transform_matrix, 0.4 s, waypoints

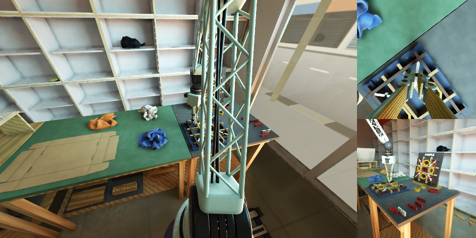R 425 -477 80, 0 0 -100, 19 -98 0, 8. Base. Camera 37 145 651, 52 -59 -61, -75 -66 0
matrix: 0.982 0.191 -0.003 0.425 0.191 -0.982 -0.004 -0.477 -0.004 0.003 -1.000 0.080; gripper: 0.008
base: 0.000 0.000 0.000

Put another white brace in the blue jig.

matrix: 0.981 0.192 0.003 0.425 0.192 -0.981 0.000 -0.478 0.003 0.000 -1.000 0.078; gripper: 0.000
